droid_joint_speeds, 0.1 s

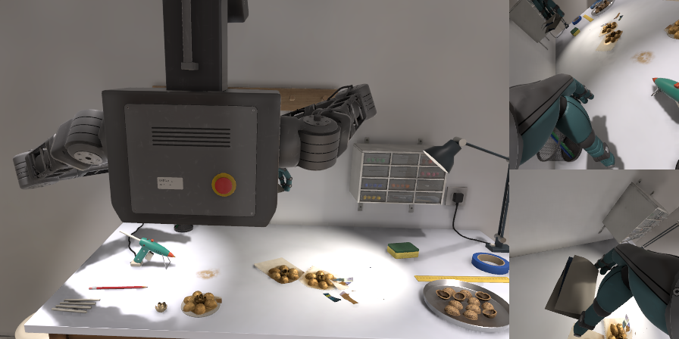R joints 106 32 -117 113 69 -96 138, 497 -164 992, 1 0 -100, 54 -84 1, 96, tips 15 -10 124, 21 104 125, 4 100 125, -12 97 121. L joints 48 56 -59 94 98 -67 -62, 504 240 889, 1 4 -100, -4 100 4, 96, tips 15 11 123, 21 -104 125, 4 -105 125, -12 -105 122. Torso joints 376. Base. Camera -762 -145 1395, 97 4 -25, 4 -100 2

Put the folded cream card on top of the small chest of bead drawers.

[0.31, 0.51, 0.08, 0.19, 0.08, -0.11, -0.38, 0.03, 0.000, 0.000, 0.000, 0.000, 0.000, 0.000, 0.000, 0.000, 0.000, 0.000, 0.000, 0.000, 0.00, 0.00, 0.00, -0.01, 0.00, 0.00, 0.00, 0.00, 0.000, 0.000, 0.000, 0.000, 0.000, 0.000, 0.000, 0.000, 0.000, 0.000, 0.000, 0.000, 0.001, 0.000, 0.000, 0.00]
